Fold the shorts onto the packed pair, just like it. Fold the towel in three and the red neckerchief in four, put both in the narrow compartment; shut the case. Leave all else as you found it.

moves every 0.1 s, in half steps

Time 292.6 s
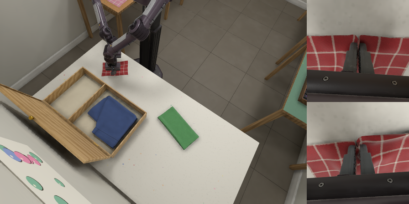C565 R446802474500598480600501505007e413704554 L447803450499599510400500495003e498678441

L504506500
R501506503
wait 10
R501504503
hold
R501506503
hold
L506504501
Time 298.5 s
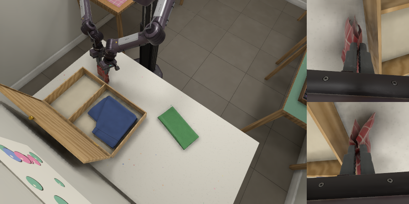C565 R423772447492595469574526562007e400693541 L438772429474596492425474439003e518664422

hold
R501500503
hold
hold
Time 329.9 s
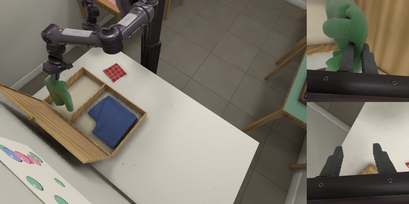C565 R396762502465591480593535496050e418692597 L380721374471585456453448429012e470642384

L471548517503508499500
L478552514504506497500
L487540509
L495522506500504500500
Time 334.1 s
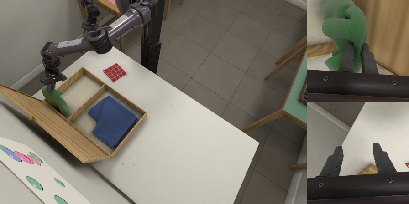C565 R396762502465591480593535496050e418692597 L365748374469585457450447431011e455658397

L534520535497500501500
L535522537e512502490
L536524536
L535524533
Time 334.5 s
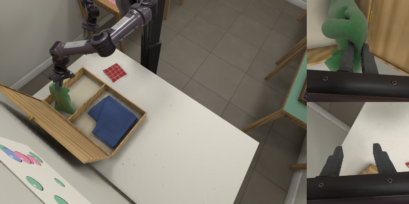C565 R396762502465591480593535496050e418692597 L372753382469584456451446431011e458659394

L535526533
L533528532
L530530530501502498500
L527528527504502497500
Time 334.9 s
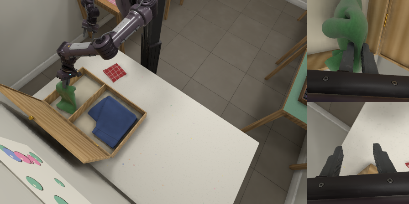C565 R396762502465591480593535496050e418692597 L379760389469585457450447431011e461663393

L523524520
L517516515
L511510510501502498500
L506502505
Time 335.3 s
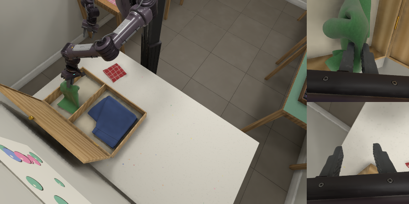C565 R396762502465591480593535496050e418692597 L382764393470586458450448430011e462665393

L504500502
hold
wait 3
L505500504501500498500
L507504508
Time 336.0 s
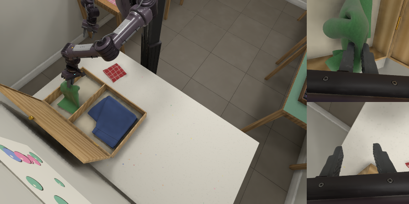C565 R396762502465591480593535496050e418692597 L382764393470586458450449430011e461665393

L514512513501500498500
L518518518504500497500
L521522521506500496500
L523526522506500496500e496510507
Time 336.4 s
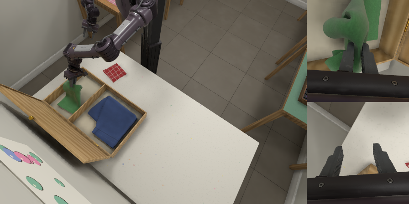C565 R396762502465591480593535496050e418692597 L386769397472588461450452428011e462667393

L523528522507500495500e493510510
L522530524508500493500
L523532522510498494500
L521532521512498495500
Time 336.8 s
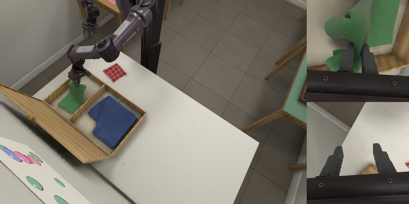C565 R396762502465591480593535496050e418692597 L389775401476590464448457426011e462670395

L521532521513500491500
L519534520513498491500
L519536520514498489500
L518534518516498490500
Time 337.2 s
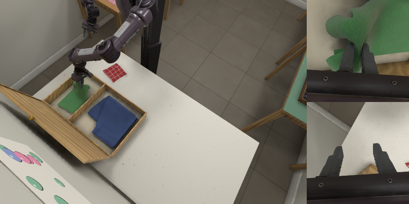C565 R396762502465591480593535496050e418692597 L394784406483595474447469421011e461675397

L515532514516500490500
L514532512516500490500
L514532512516500490500
L513530511516500490500
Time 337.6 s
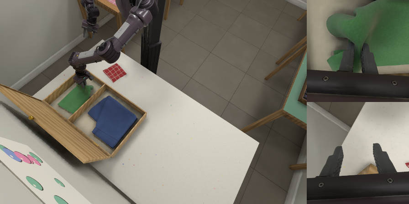C565 R396762502465591480593535496050e418692597 L397791409490598485445482418011e461679400

L509526509516500490500
L508522506513500491500
L506514505510500494500
L505510503506500496500
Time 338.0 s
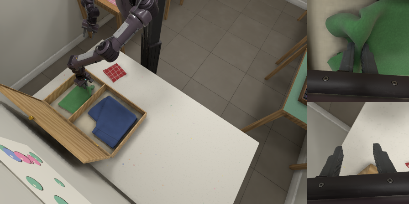C565 R396762502465591480593535496050e418692597 L397796411496600495445493417011e459682404

L506506501504500497500
hold
L505504498
hold
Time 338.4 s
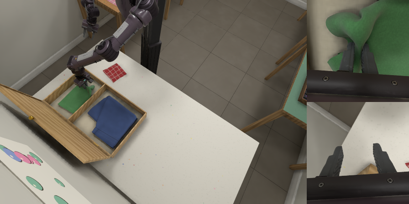C565 R396762502465591480593535496050e418692597 L397797411497600496445495417011e458682404

hold
L509504500503500499509
L512506504503500499510
L513508504501500498509
